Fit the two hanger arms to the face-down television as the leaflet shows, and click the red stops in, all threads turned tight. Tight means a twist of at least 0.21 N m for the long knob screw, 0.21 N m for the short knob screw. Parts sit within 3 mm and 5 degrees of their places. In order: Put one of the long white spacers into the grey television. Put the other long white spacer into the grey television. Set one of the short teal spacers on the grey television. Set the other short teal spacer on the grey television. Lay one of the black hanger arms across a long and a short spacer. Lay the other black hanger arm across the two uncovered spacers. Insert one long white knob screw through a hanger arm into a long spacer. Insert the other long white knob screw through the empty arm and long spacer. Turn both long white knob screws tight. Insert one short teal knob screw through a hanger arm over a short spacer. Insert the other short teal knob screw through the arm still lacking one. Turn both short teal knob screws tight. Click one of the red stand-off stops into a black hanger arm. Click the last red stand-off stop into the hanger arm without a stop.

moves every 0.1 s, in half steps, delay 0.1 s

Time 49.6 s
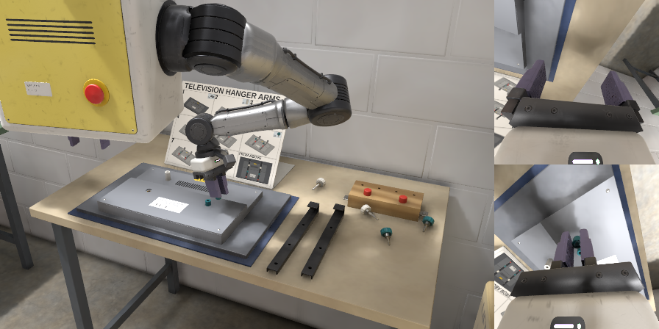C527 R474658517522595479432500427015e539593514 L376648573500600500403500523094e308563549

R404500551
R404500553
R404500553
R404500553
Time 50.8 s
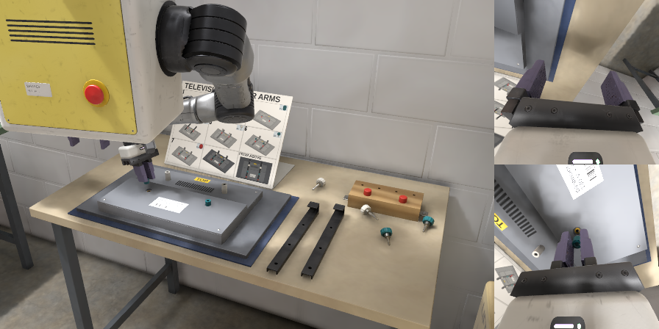C527 R424663544522595479432500427015e490599531 L376648573500600500403500523094e308563549

hold
R502502500
R506512496
R511524493
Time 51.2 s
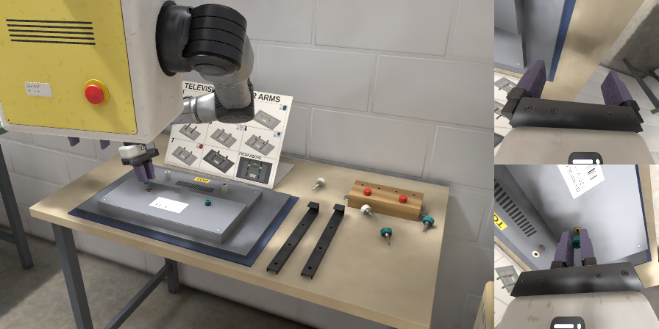C527 R425663544522595480432500427015e491599531 L376647573500600500403500523094e308563549

R509524493
R504518494
R500514498
R500512500
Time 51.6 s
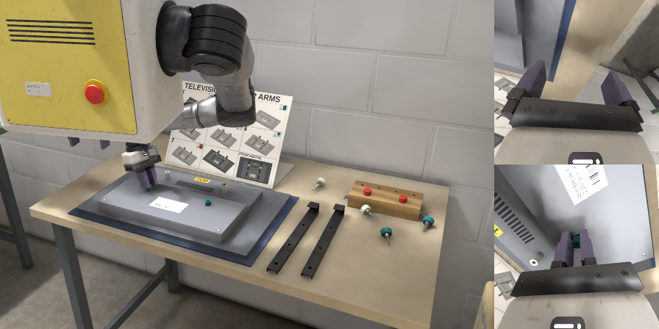C527 R426668543522595479432500427015e491601529 L376648573500600500403500523094e308563549

hold
hold
hold
R500500500500500500515
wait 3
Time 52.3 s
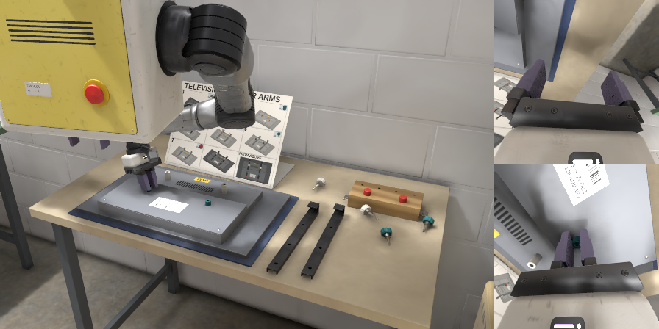C527 R426669543522595480432500427015e491601529 L376648573500600500403500523094e308563549

hold
hold
hold
hold
R506482498502502500511
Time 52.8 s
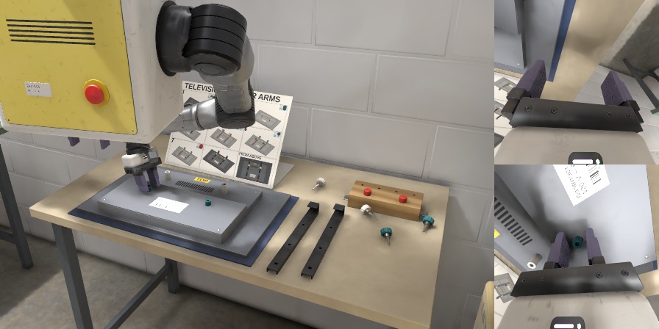C527 R426669543522595480432500427030e491601529 L376648573500600500403500523094e308563549

R519464493502508502500
R550466482502518504500
R579476470504526504500
R595488463506532504500e613498469
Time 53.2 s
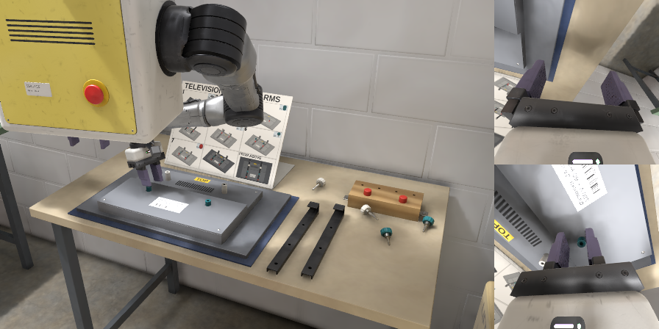C527 R433663540518596480425500434037e505600527 L376647573500600500403500523094e308563549

R597496461506534504500e616498459
R597500463506534504500e610498448
R595502463506534502500e607496440
R597502463508534503500e601490434
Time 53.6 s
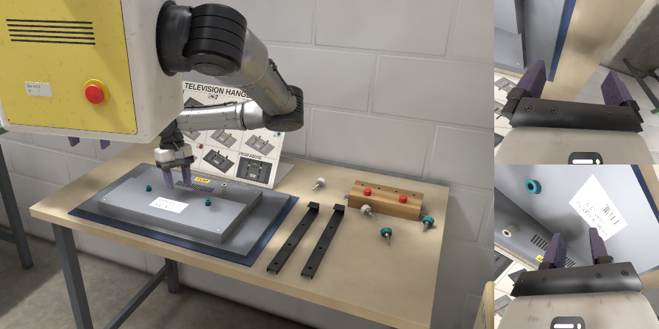C527 R455662532510598481411500455041e530600516 L376647573500600500403500523094e308563549

R597502463508534503500e600486427
R597500463506534502500e594480423
R597502463506534502500e589474419
R597502465508534501500
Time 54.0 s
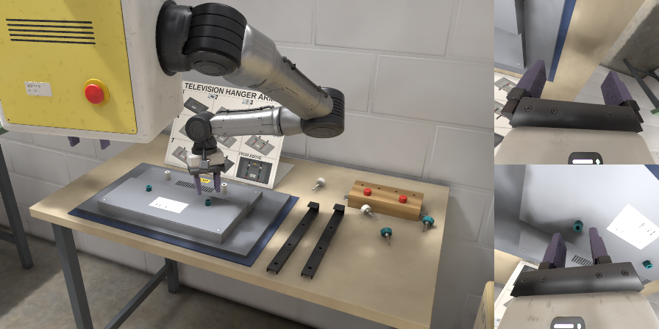C527 R473662524504599484403500477041e546597503 L376648573500600500403500523094e308563549

R597500463508534501500
R597500463508534501500
R597500465508534501500
R597500465508534499500
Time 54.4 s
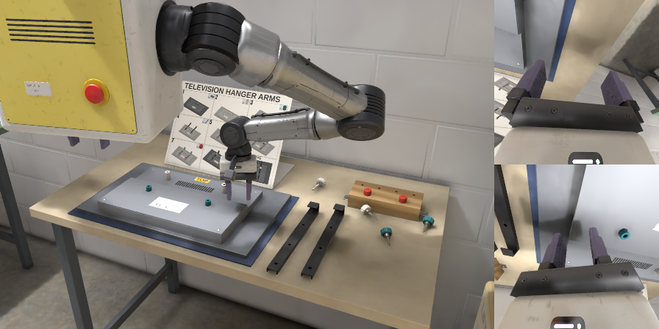C527 R495662516500600490400500503041e563589483 L376647573500600500403500523094e308563549

R599502465508534499500
R597506463506532498500
R597512465506532496500e529446430
R585534470506528496500e517462455
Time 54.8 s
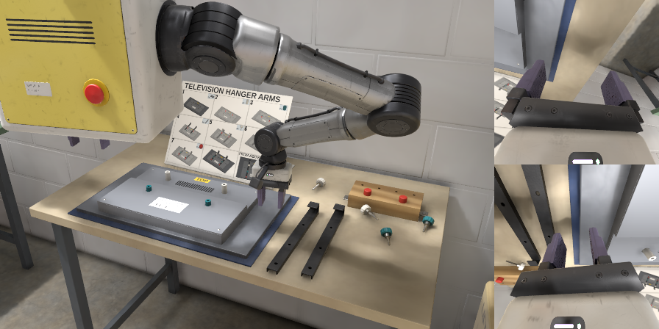C527 R519663507499600497405500531041e574575460 L376648573500600500403500523094e308563549

R566556475504522498500e506488472
R537558487504514498500
R514546495
R502524500500502500500
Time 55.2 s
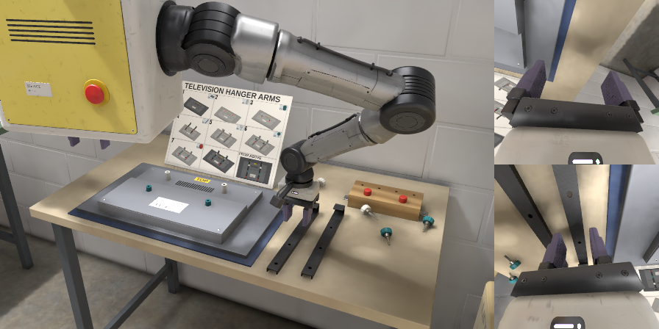C527 R531674502500600500411500545041e574575457 L376648573500600500403500523094e308563549

hold
R500500500
hold
hold
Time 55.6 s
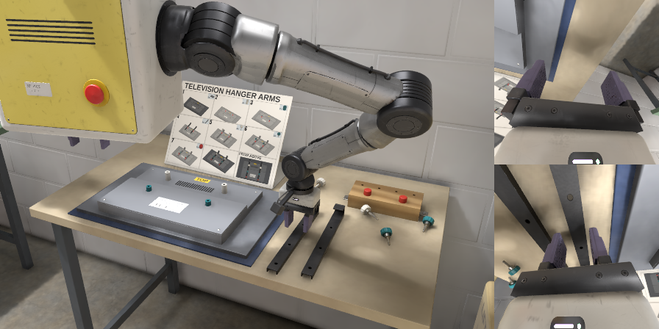C527 R531676502500600500411500545041e574576457 L376647573500600500403500523094e308563549

hold
R498520500
R498538500
R496538500
R500530500
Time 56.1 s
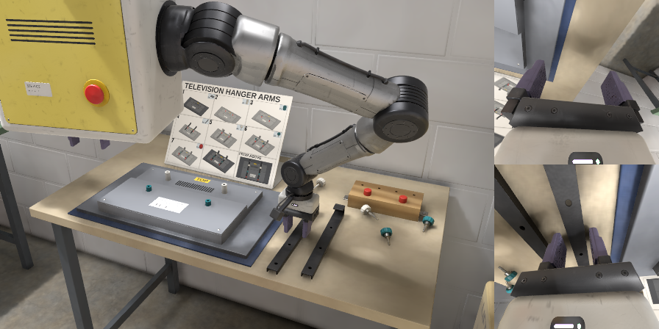C527 R531682502500600500411500545041e572580459 L376647573500600500403500523094e308563549

R502516500
R500504500
R500500500
hold
R500500500500500500460
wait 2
